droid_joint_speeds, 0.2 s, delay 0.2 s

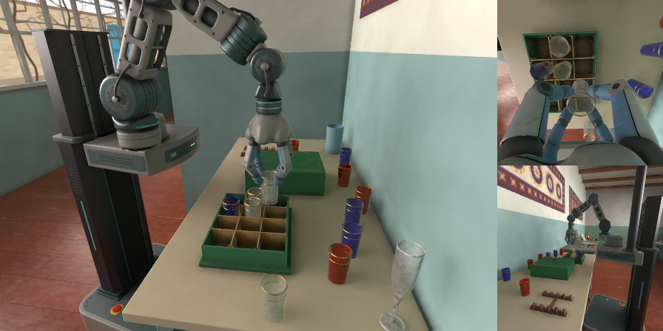R joints 52 -59 19 114 0 47 41, 515 -85 188, 1 0 -100, 83 -56 0, 39, tips 0 -27 157, 29 0 157, 0 31 157, -30 0 157. Torso joints 565. Base. Camera 708 -690 481, -35 85 -39, 93 37 -2

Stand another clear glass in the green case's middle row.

[0.12, -0.01, 0.10, 0.19, -0.01, -0.28, -0.16, 0.84, 0.000, 0.000, 0.000, 0.000, 0.000, 0.000, 0.000, 0.000, 0.000, 0.000, 0.000, 0.000, 0.000, 0.000, 0.000, 0.00]
